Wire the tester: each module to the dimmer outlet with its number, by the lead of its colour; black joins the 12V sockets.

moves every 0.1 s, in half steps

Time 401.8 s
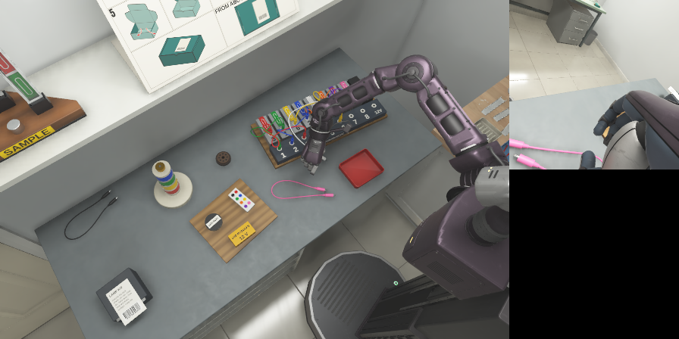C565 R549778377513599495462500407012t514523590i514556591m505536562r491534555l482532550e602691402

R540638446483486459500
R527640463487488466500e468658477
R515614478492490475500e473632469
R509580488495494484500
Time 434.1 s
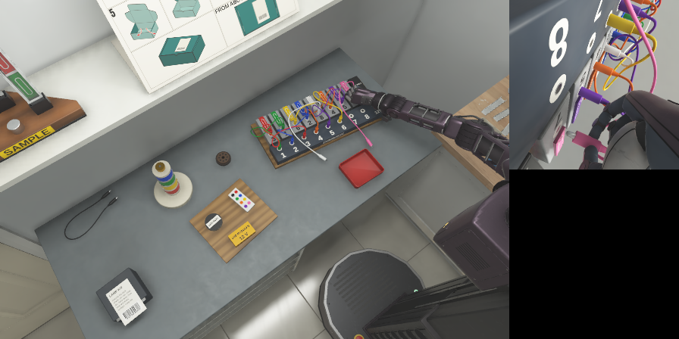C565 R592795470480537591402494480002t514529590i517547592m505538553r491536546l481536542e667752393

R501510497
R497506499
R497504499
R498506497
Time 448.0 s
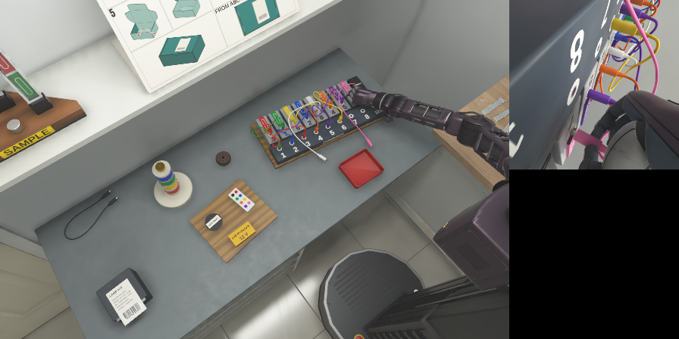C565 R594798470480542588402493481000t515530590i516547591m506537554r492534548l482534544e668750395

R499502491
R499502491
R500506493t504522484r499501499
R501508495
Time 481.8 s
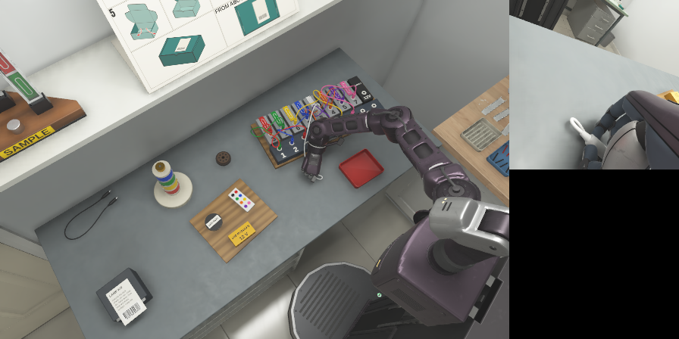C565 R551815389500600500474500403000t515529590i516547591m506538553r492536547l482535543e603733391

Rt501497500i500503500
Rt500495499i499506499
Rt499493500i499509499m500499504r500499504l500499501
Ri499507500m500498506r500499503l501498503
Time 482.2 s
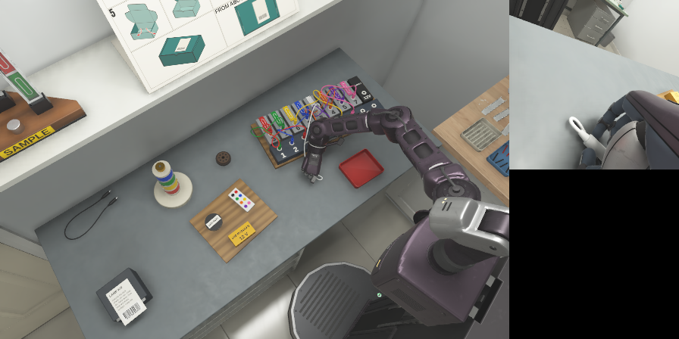C565 R551815389500600500474500403010t515523590i515554591m506537554r492535548l482535543e603733391

Rt499499501i499503501m500499506r500497504l501497504
Rm499500505r500498503l500499504
Ri500499500m499501504r500499503
Rl500500502
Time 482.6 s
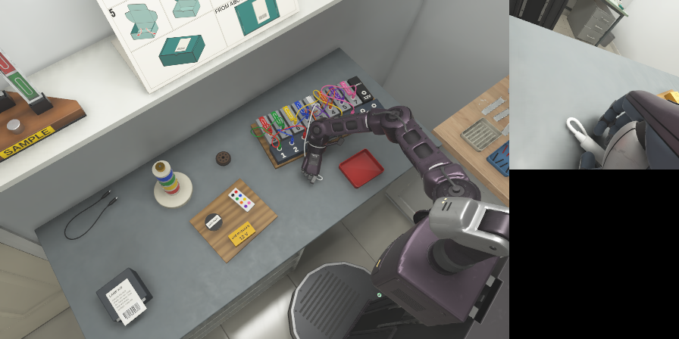C565 R551815389500600500474500403012t514522591i514557592m505536561r492533553l482533548e603733391

hold
R501496497r500500501l500500501
R501486497l500500501
R501472497r500501501
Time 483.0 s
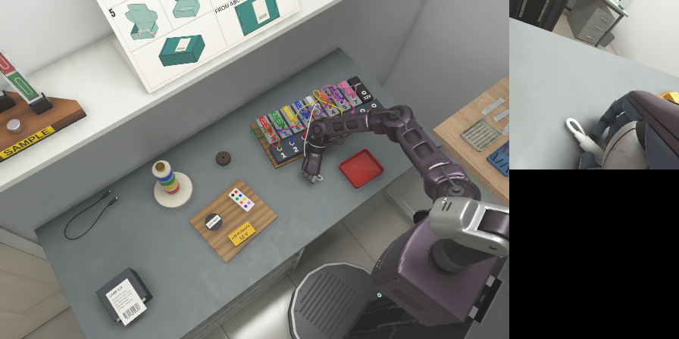C565 R551814389500600500474500403012t514522591i514557592m505537562r492533554l482533550e603733391

R499452498
R500438500
R499434498r500500501
R501432497
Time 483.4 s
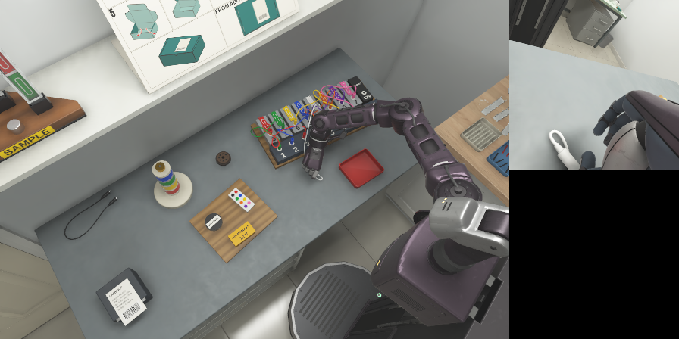C565 R551803389500600500474500403012t514522591i514557592m505537562r492534555l482533550e607727394

R498408497499502498500e527448514
R495382499499510498500e531432517
R486370499498524497500
R478380499497538495500
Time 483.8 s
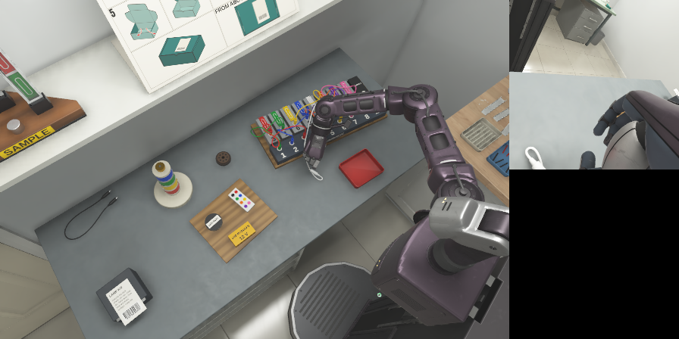C565 R549782389501600500465500406012t514522591i514557592m505537562r492534556l482533550e613716397

R471406498496552493500
R463428501496562493500
R462450502496568493500
R462462502494568494500
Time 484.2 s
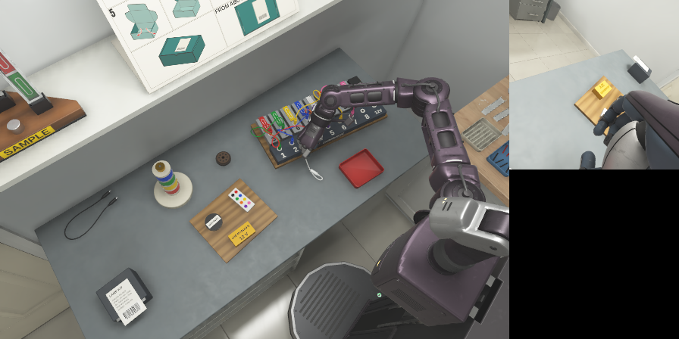C565 R543769390505600496431500427012t514522591i514557592m505537562r492534556l482533550e617709397

R463472501493568495500e510474501
R463478501493568495500e507476500
R462482502494570497500e505474501
R461486500492570498500
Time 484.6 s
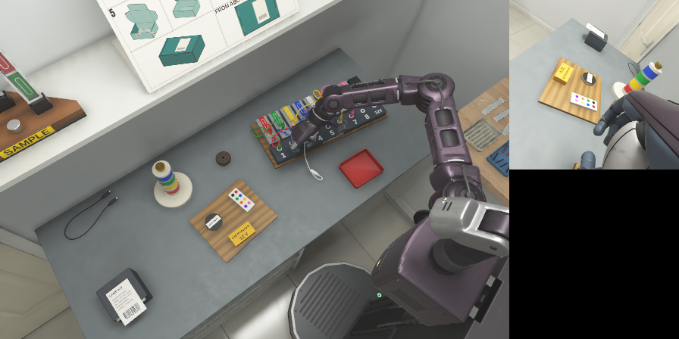C565 R536765390504599489407500464012t514522591i514557592m505537562r492534556l482533550e618705398

R463488501493568500500
R463492501492568498500
R465498500493568500500
R467502499493562500500
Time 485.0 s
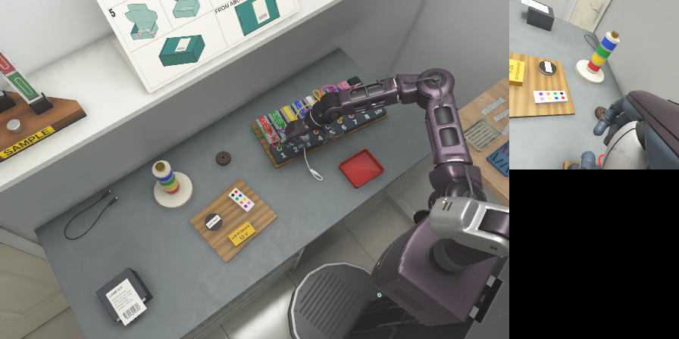C565 R529764391499599484400500507012t514522591i514557592m505537562r492534556l482533550e616701397

R474504499494548501500
R483502498497532502500e486490499
R493502500498516501500
hold
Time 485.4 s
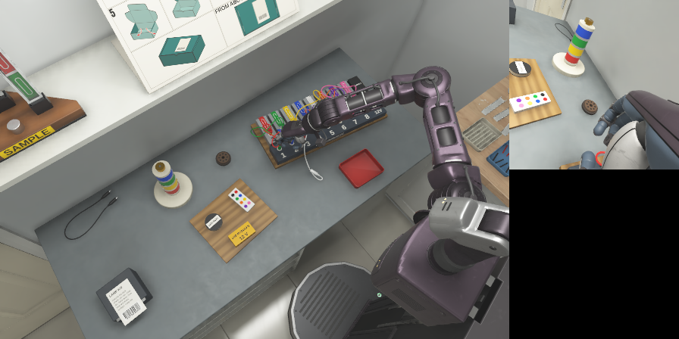C565 R526765391495598482403500525012t514522591i514557592m505537562r492534556l482533550e613698397

hold
hold
B497498500
B489492500
B477484500
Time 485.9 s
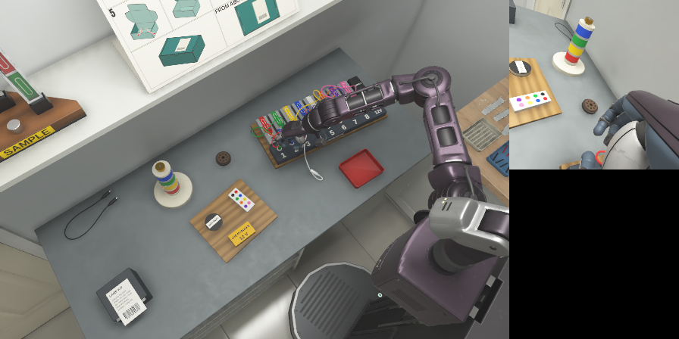C565 R527765391496598482403500525012t514522591i514557592m505537562r492534556l482533550e615698397

B465476500
B456470499
B450466499
B447464500
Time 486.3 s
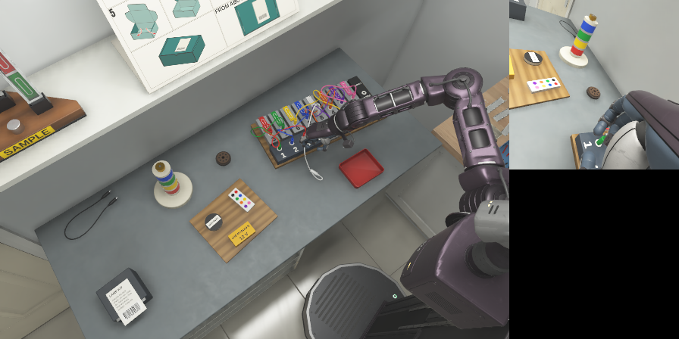C565 R549765389495598482403500525012t514522591i514556592m505537562r492534556l482533550e636698395

B447463500
B448464500
B453468499
B461473500
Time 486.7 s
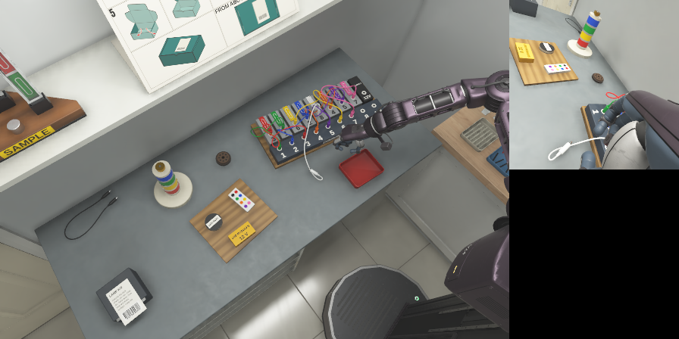C565 R574765387495598482403500525012t514522591i514556592m505537562r492534556l482533550e661698393

B471480500
B482487500
hold
hold
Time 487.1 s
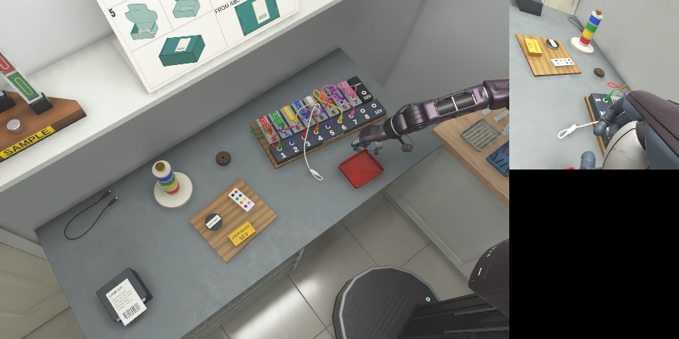C565 R585765386495598482403500525012t514522591i514556592m505537562r492534556l482533550e671698392

hold
hold
hold
hold
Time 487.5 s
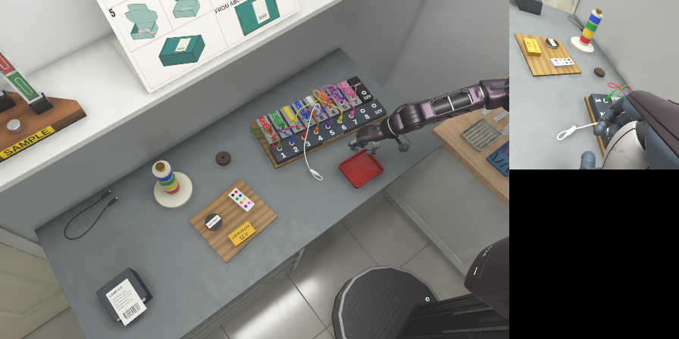C565 R583765386495598482403500525012t514522591i514556592m505537562r492534556l482533550e671698392

hold
hold
R496498498500508500500
R496498498498518501500
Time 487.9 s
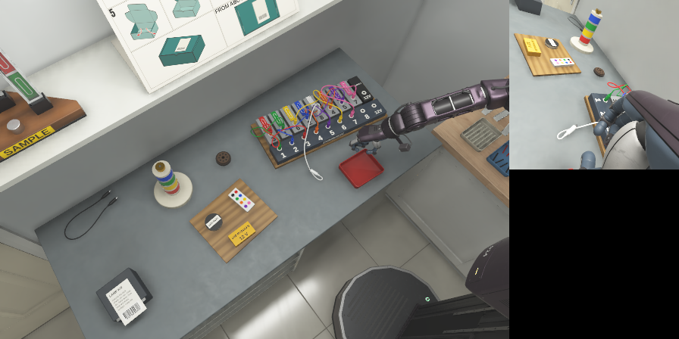C565 R584765386495598482404500526012t514522591i514556592m505537562r492534556l482533550e671698392

R494496497497534502500
R489496497494548501500
R477496497495558503500
R468502498493564504500
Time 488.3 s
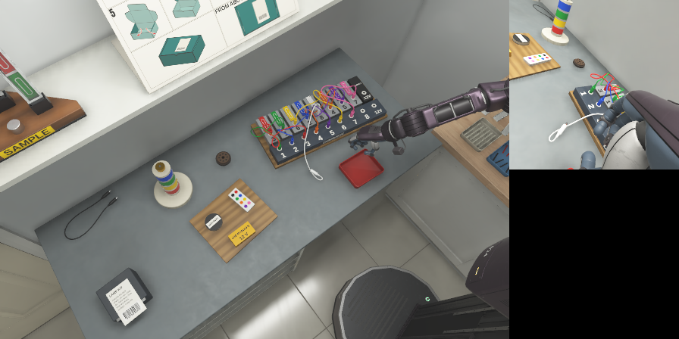C565 R582764386490598481412500547012t514522591i514557592m505537562r492534556l482533550e670700392

R460510498494566506500
R455518498495566507500e437524495
R451530499497566506500
R451540499497566506500
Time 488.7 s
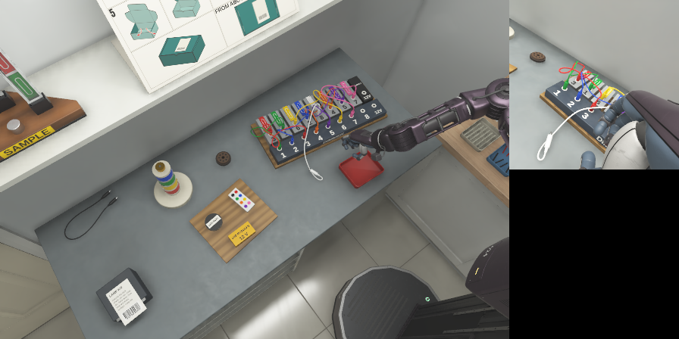C565 R573767387478596485443500582012t514522591i514557592m505537562r492534556l482533550e659705391

R451554499495566507500
R452568498498566508500
R459586496499566510500e414566460
R465600495501564509500
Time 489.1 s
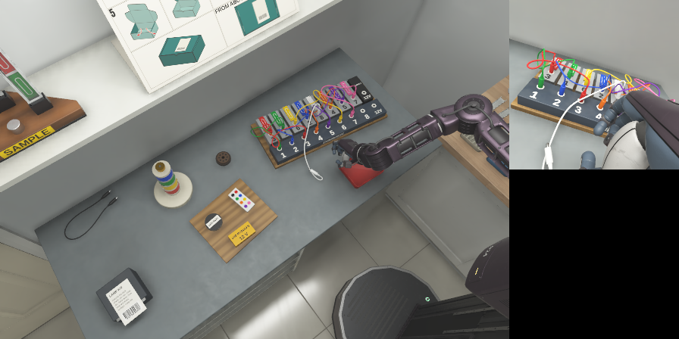C565 R564780387468595494482500598012t514522591i514556592m505537562r492534556l482533550e643716386

R474614495501562509500
R480616493501558506500
R490598494501544506500
R495568496502530503500e464546454
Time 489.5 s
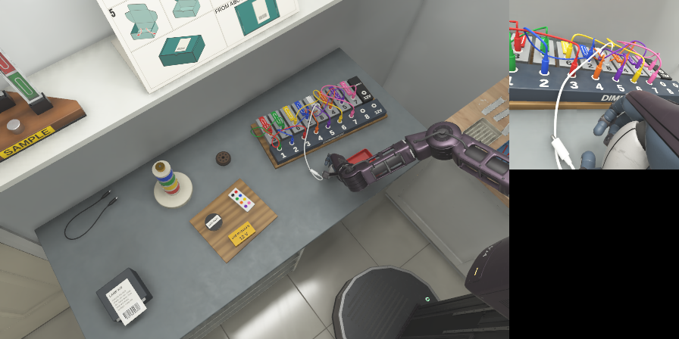C565 R559800387464593507519500598012t514522591i514556592m505537562r492534556l482533550e630732374

R499534498
hold
hold
R501500497500500500500
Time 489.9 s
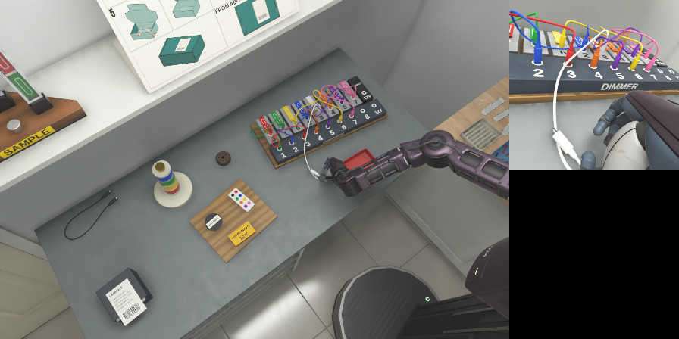C565 R559805387464593509525500597012t514522591i514556592m505537562r492534556l482533550e628734371

hold
R493506500500504500500
R479518508500510500500
R470534513500514500500
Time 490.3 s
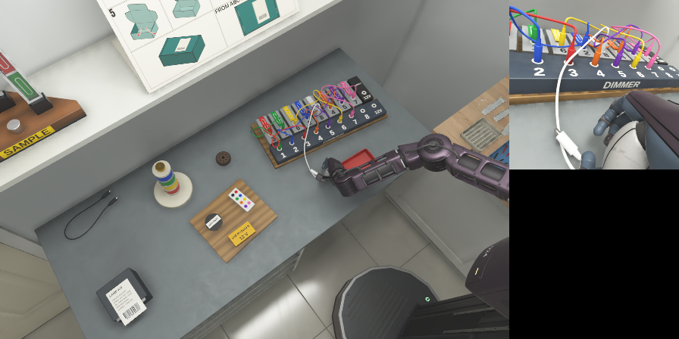C565 R557807388465593511529500596012t514522591i514556592m505537562r492534556l482533550e626735369

R465546516501516502500
R475546512501514502500
R487536505
R497522499
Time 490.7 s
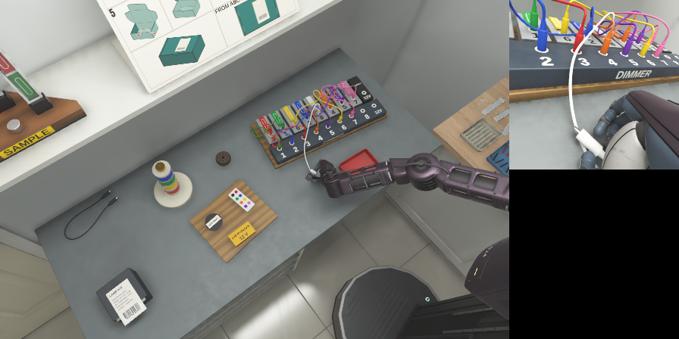C565 R552815391465593513536500593012t514522591i514556592m505537562r492534556l482533550e619741357

hold
hold
hold
Rt500505500i500495500
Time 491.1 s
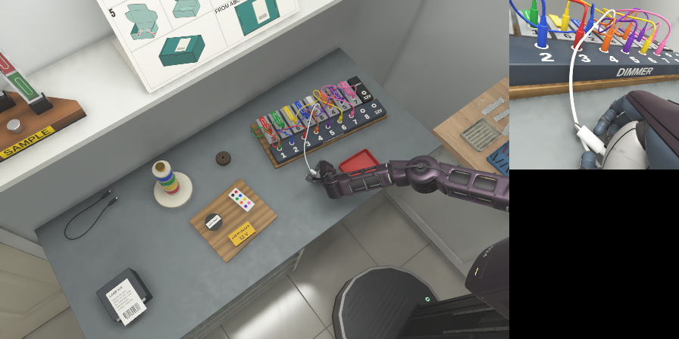C565 R553816391465593513536500593012t514523591i514556592m505537562r492534556l482533550e618742356

hold
Ri500495500
Ri501495500
Ri501495500
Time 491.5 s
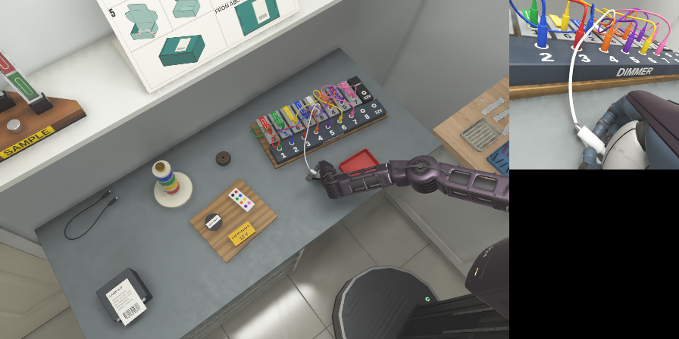C565 R553816391465593513536500593004t514527591i515550592m505537562r492534556l482533550e618742356

Rt500497500i501495500
Rt500500499i500498499
Rt500504498i500495497m500500499r500500498l501500499
Rt501508497i501494496m500500497l501500498
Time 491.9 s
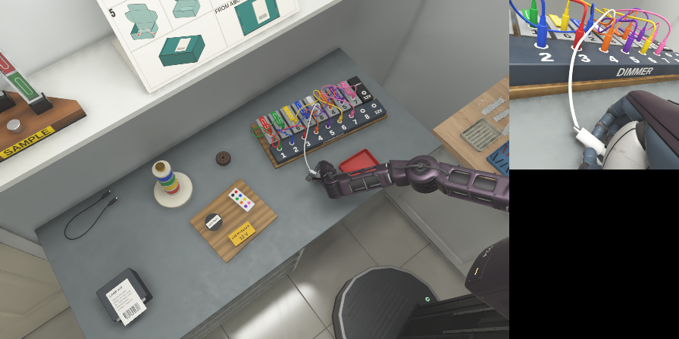C565 R553816391465593513536500593003t514527590i515547591m505537561r492534555l482533549e618742356

Rt501505498i501495498r500500497
Rt500503499i500497499m500500497l500500498
Rm500500497r500500498l500500498
R501496497r500500498
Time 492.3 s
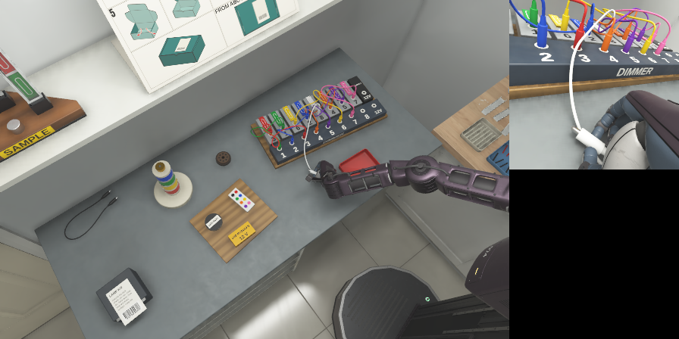C565 R553816391465593513536500593003t514527590i515547591m505537557r492534552l482533547e618742356

R501492497l500501499
R502486499
R499484498
R499484498r500501499l500500499
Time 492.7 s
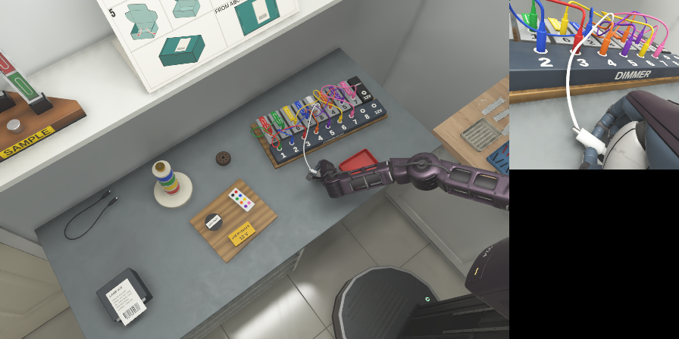C565 R553814391465593513536500593003t514527590i515547591m505537557r492534551l482534546e619741357

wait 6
R501500497
hold
hold
hold
R503482501501500497500t501505498i501496498
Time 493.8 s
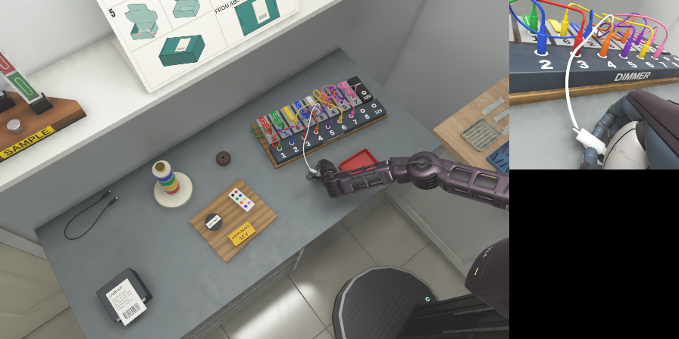C565 R552814391465593513536500593003t514527590i515547591m505537557r492534550l482534545e619741358

R504460502500496496500t501509497i501492496
R510426513498488492500t502513494i503488493m500500498r500501499l500501499e522448561
R515404521496478486500r500501498e533430576
R526398536495468475500t502515493i503486492m500500498l500501499e535414577
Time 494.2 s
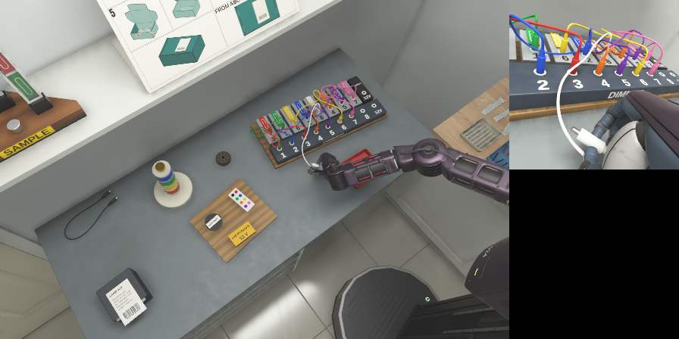C565 R553805392467594511532500595001t514528590i516546591m505537556r492535550l482534545e623733367

R531408545494458469500t503517491i504485490m500501498r499501498l500501499e532412567
R534424550495452464500t503519489i504483488
R535440552498448462500t504521487i505481485l500500499
R535452552501448462500t503518490i504483488m500500499r500500499
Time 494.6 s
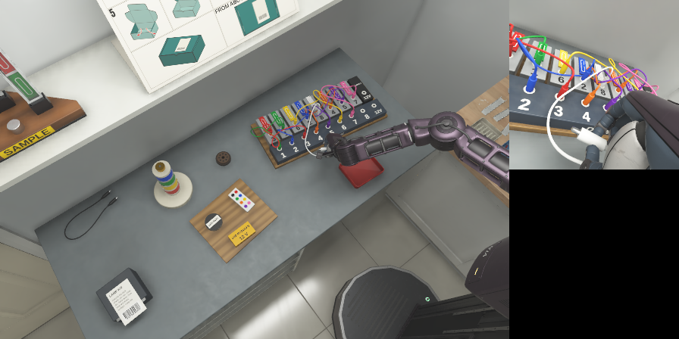C565 R561788402488599501500499600000t514531588i516546591m505538553r491536548l481535543e629719378

R536460553505448460500t503512495i503486491l500500499
R535466552507448461500t502509496i502491495
R536472551511450463500t502512494i502489492
R536476551515448466500t503514492i503487490
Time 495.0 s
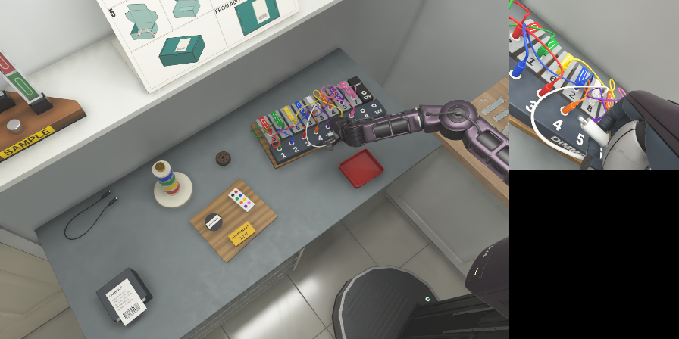C565 R568781413512599505467499594000t514534588i516542590m505538552r491536547l481535542e634713382

R537480548518448467500t504516490i504485488
R537480548519448466500t503515490
R539482547523450468500t503516489
R539484547527448470500t504518487i504483485
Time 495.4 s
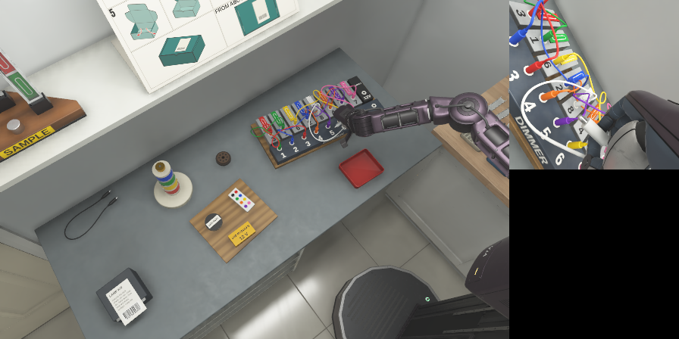C565 R576778423528593524438499578000t514534589i516542590m505538552r491536547l481535542e640709385

R542488547529448474500t504516489i504485487
R542490547530448476500t503514492i503486490r500501499
R543492546531450477500t502511494i502488492
R543494546533450481500t503514492i503486490
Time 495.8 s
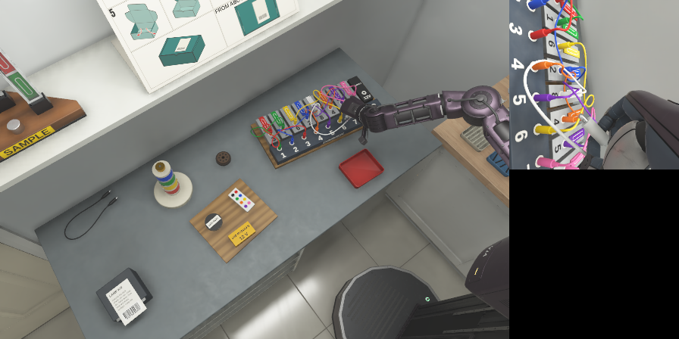C565 R584776433530580551415499552000t514534589i516541591m505538552r491537546l481535542e649707389

R543494546535450484500t502511494i502489492
R543496546536448486500t502512493i502488491e574518515
R546498547537448488500t503515491i503486489
R547500549537448492500t504517489i504484487r500500501
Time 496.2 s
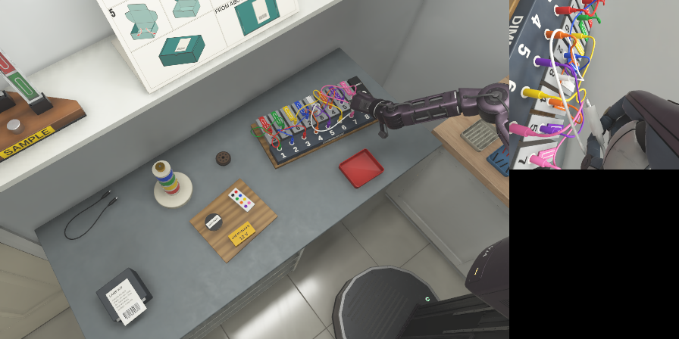C565 R591775443516564576402499521000t514534589i517541591m505538552r491537546l481535542e662709392

R545502550537448497500t504519487i504482485
R543510546537452499500t504521485i505480482
R538524541533456501500t505523482i506479479
R529548529526468501500
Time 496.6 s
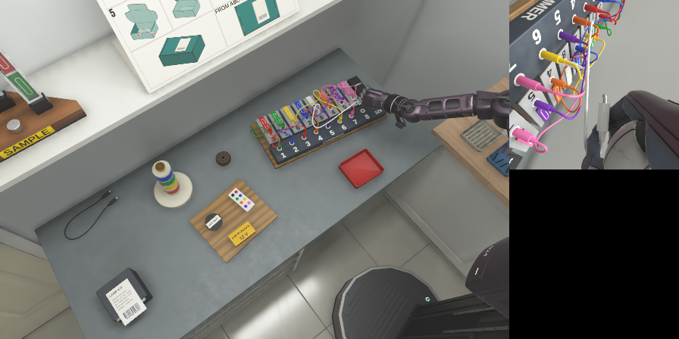C565 R598776453490544589401499490000t514535590i516541591m505538552r492537547l481535542e675718391

R521572520517478502500
R511582507
R506578499t506523481i506478478
R501554495t505521483i505479480
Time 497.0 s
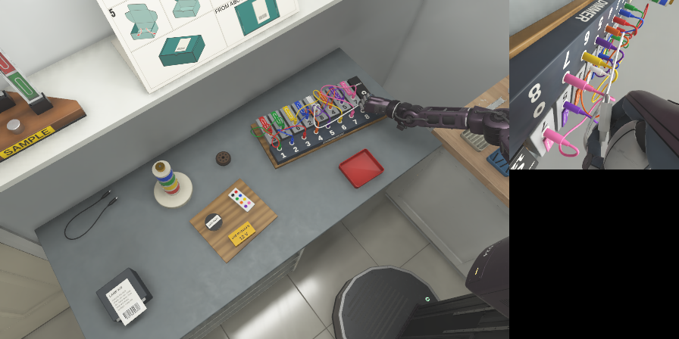C565 R601788456482538591402500480000t514536590i516541591m505538552r492537547l481535542e674733387

R500532496t504518488i504482485m500500499r500500499
R498512497t503513491i503486489m500501499l500501499
R498504497t503511493i503488491
Rl501500500
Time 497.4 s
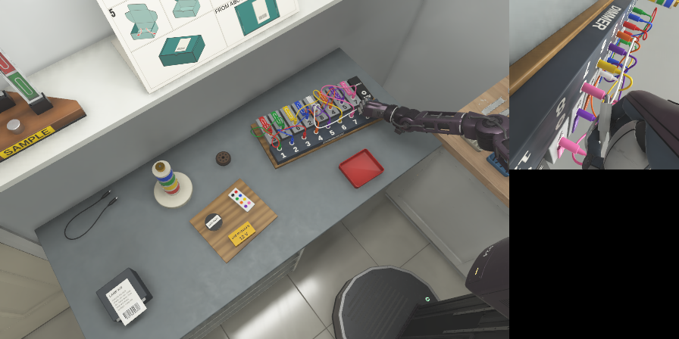C565 R601795456482537591402500480000t513535590i516541591m505538551r492537546l481536542e672737386

Rm500500501
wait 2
Rl500500501
R501494497
hold
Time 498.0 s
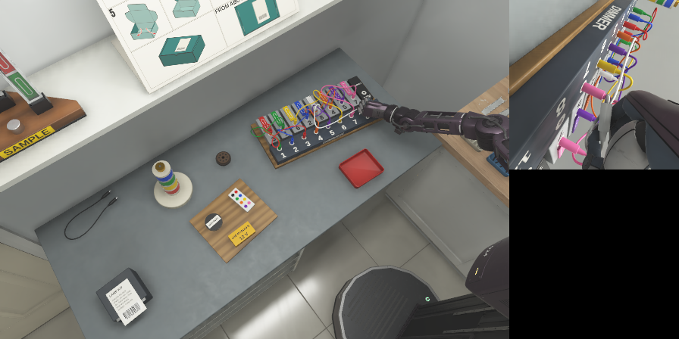C565 R601794456482537591402500480000t513535590i516541591m505538552r492537546l482536543e672737386

hold
hold
R498478497
R498452497
R499408498
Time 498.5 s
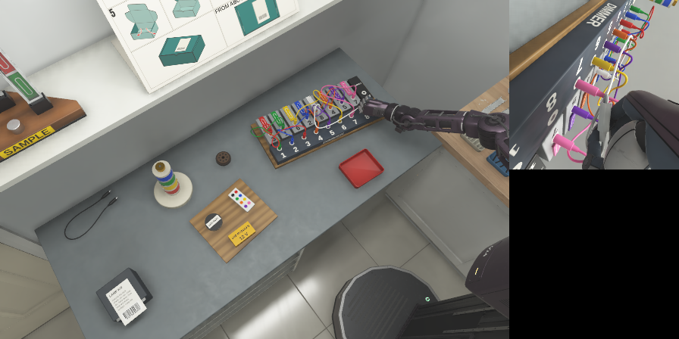C565 R600791456482537591402500480000t513535590i516541591m505538552r492537546l481536543e674734386

R501382497
R500390496t503513492i503487490
R501420495t504515490i504485488r500500501
R501458497t504517488i504483485
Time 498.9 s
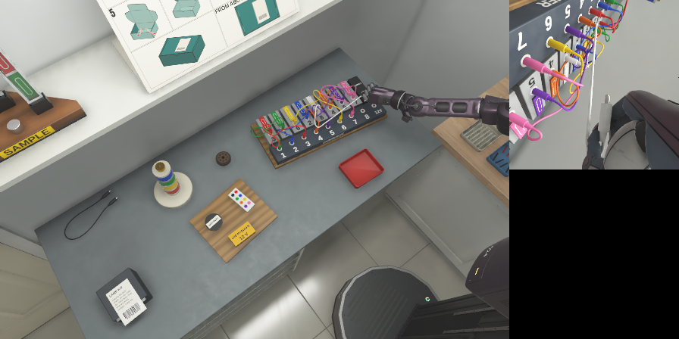C565 R600772455481537591402500480000t513535590i516541592m505538552r492537547l481536543e680722390

Rt505520486i505481483
R503494501t505521483i505480480
Rt506523481i506478478
hold
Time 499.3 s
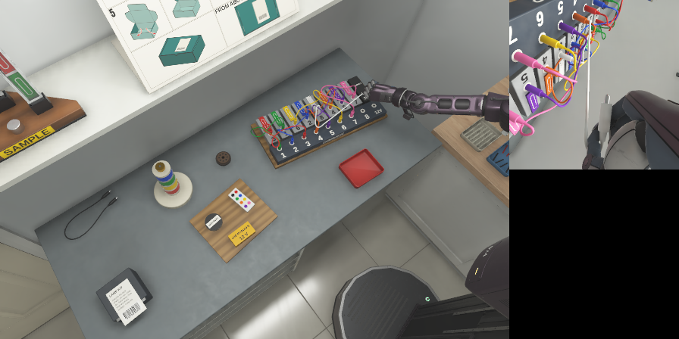C565 R600770456481537591402500480000t513535590i516541592m505538552r492537547l481536543e681720390

hold
hold
R496492493
R487484486
R474468476t505520485i505481482r500500499
